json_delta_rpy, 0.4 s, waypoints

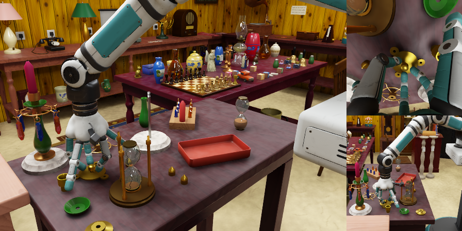R 619 365 29, 0 0 -100, 93 36 0, 29, tips 0 -22 146, 110 -36 132, 13 18 147, -13 19 147, -113 -37 129. Camera -24 628 433, 71 -60 -37, -65 -76 0

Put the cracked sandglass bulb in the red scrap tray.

{"arm": {"position": {"x": -1.4, "y": 0.0, "z": 58.9}, "grip": 0.35, "thumb": {"thumb_x": 0.0, "thumb_y": -14.4, "thumb_z": 0.0}, "index": {"index_x": 2.4, "index_y": -0.5, "index_z": -2.5}, "middle": {"middle_x": 8.3, "middle_y": 11.9, "middle_z": -0.9}, "ring": {"ring_x": -8.5, "ring_y": 11.1, "ring_z": -0.1}, "little": {"little_x": -1.1, "little_y": -0.3, "little_z": -1.1}}}
